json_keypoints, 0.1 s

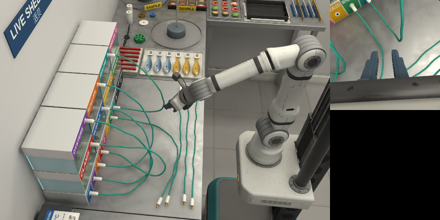R 497 -17 178, 54 -35 -76, -52 -86 2, 24. Base. Camera 423 950 1181, 6 -68 -73, -99 -10 1
{"arm": {"points": [432.2, 25.1, 269.7, 508.6, 1.7, 177.6, 486.0, -35.5, 178.6]}, "base": [0.0, 0.0, 0.000]}

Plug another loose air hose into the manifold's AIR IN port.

{"arm": {"points": [414.2, 26.1, 248.6, 484.4, -9.5, 155.5, 455.8, -42.2, 156.6]}, "base": [-0.1, 0.0, 0.000]}
